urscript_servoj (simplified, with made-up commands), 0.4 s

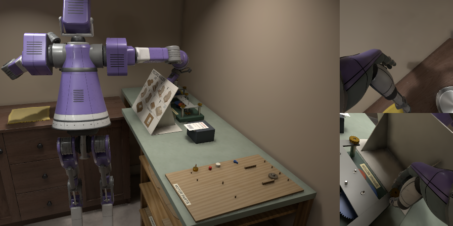R joints 106 80 -117 64 122 -99 -147, 279 -534 109, -1 0 -100, -59 81 0, 21, tips 15 30 124, 23 66 125, 6 66 125, -10 40 65. L joints 69 42 -40 117 44 -99 48, 496 175 245, 0 0 -100, -100 0 0, 96, tips 15 12 123, 21 -106 124, 4 -106 125, -13 -107 122. Torso joints 513. Base. Camera -1440 -176 725, 90 -19 -39, -19 -98 4
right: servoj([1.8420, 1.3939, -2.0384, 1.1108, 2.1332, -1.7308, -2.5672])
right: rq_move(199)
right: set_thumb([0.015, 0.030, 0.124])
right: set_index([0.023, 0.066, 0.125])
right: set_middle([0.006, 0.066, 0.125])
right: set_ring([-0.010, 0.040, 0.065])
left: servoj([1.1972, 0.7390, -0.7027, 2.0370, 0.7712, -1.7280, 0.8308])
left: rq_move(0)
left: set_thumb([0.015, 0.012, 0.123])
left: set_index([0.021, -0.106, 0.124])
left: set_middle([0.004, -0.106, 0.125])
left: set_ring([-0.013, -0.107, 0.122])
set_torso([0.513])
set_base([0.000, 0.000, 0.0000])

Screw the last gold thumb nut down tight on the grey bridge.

right: servoj([1.7959, 1.5996, -1.9571, 1.2193, 2.3277, -1.4345, -2.0119])
right: rq_move(243)
right: set_thumb([0.017, 0.042, 0.121])
right: set_index([0.022, 0.058, 0.123])
right: set_middle([0.006, 0.060, 0.123])
right: set_ring([-0.010, 0.040, 0.061])
